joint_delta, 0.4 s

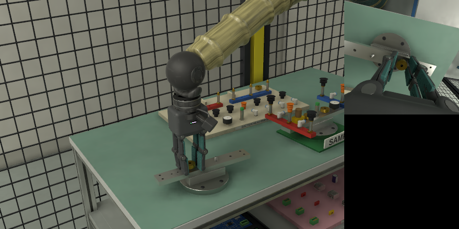R joints 102 0 65 78 -73 -69 -75, 754 229 67, 0 0 -100, 53 85 0, 30. Torso joints 643. Base. Camera 298 936 570, 53 -75 -41, -83 -55 -7

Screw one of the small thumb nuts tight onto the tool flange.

R494504510500491492427470
